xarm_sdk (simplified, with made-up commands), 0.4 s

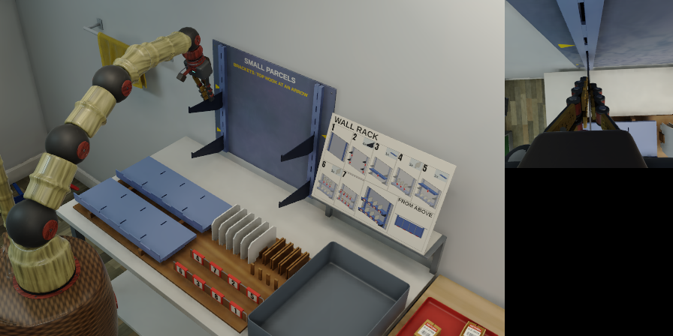R 733 558 316, 30 14 -95, 41 -91 -1, 3. Camera 92 -1260 1425, 33 73 -60, 91 -41 1
arm.set_servo_cartesian([732.7, 558.5, 315.9, -179.7, -19.1, 24.1])
arm.set_gripper_position(17)

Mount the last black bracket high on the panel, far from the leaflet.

arm.set_servo_cartesian([733.6, 558.8, 311.6, -179.7, -18.9, 24.1])
arm.set_gripper_position(0)
